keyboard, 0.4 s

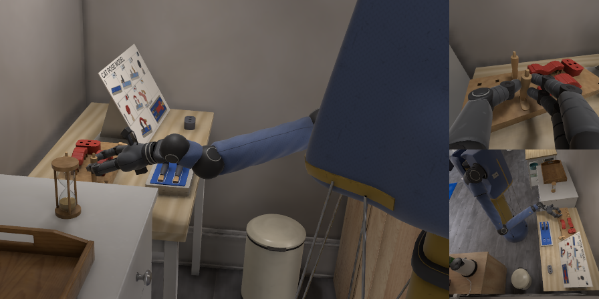R -315 700 1388, -85 40 33, 37 0 93, 12, tips 0 -16 177, 15 20 178, -15 17 178. Base. Camera 801, 3 41 91, 100 -6 0

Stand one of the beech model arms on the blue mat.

> d1 r19 w1 q1 x12
